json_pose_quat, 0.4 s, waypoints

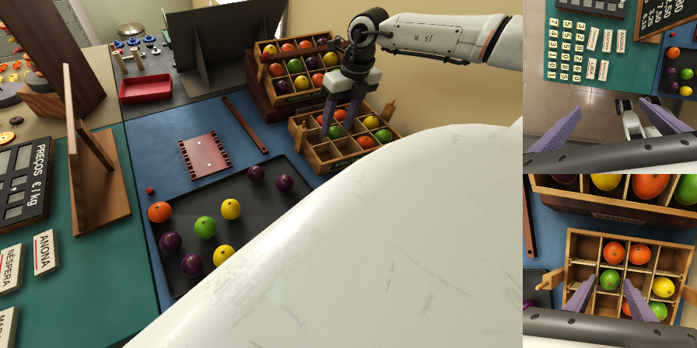R 373 -556 57, 0 0 -100, -38 -92 0, 60. L 364 249 279, 0 0 -100, 0 -100 0, 128. Base. Head -42 52. Camera 126 -50 515, 46 -41 -79, -67 -74 0
{"right": {"position": [0.373, -0.556, 0.057], "rotation": [0.001, -0.981, 0.194, -0.001], "gripper": 0.060}, "left": {"position": [0.364, 0.249, 0.279], "rotation": [0.000, 1.000, 0.001, 0.000], "gripper": 0.128}, "base": [0.000, 0.000, 0.000], "head": [-0.732, 0.908]}

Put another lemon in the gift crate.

{"right": {"position": [0.370, -0.551, 0.074]}, "head": [-0.730, 0.908]}
